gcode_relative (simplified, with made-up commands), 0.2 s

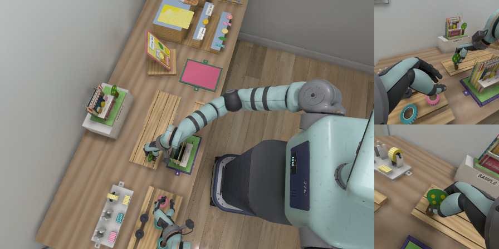R 580 -15 882, -4 41 -91, 98 -15 -11, 0, tips 13 33 104, 18 45 105, 3 46 105. L 478 144 964, -10 -64 -76, -99 15 0, 15, tips 13 -26 105, 18 -53 106, 3 -53 106. Base. Camera 415 85 1809, 4 -28 -96, -99 -15 0

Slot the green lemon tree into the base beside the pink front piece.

T1 G91 G1 X1.3 Y-0.3 Z6.4
T1 M100 (thumb) 0.0 1.4 -0.7
T1 M100 (index) -0.9 -1.0 -0.5
T1 M100 (middle) -0.1 -3.1 -0.3
T2 G91 G1 X0.0 Y0.0 Z0.0 A0.0 B0.0 C0.0 S14.4
